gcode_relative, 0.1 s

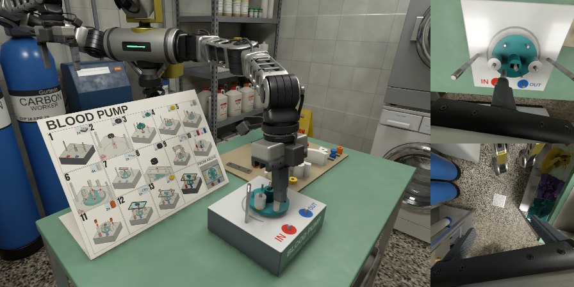R 295 -172 314, 0 0 -100, 0 100 0, 110. L 542 575 125, 9 11 -99, -80 60 -1, 0. Base. Camera 1026 580 440, -88 -26 -40, -29 96 1

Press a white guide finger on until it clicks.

T2 G91 G1 X-0.2 Y0.5 Z-7.1
